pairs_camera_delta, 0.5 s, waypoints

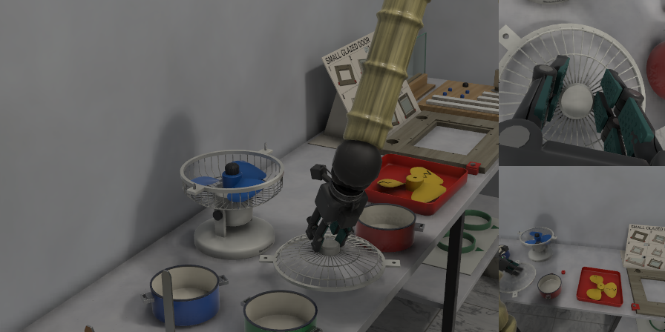R 154 137 1563, -16 62 77, 93 -16 32, 40. Camera 822, -2 -92 -38

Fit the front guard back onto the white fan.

position x=-17 y=-149 z=-52 rotation rx=-1.6 ry=-7.5 rz=-4.6 grip=-10
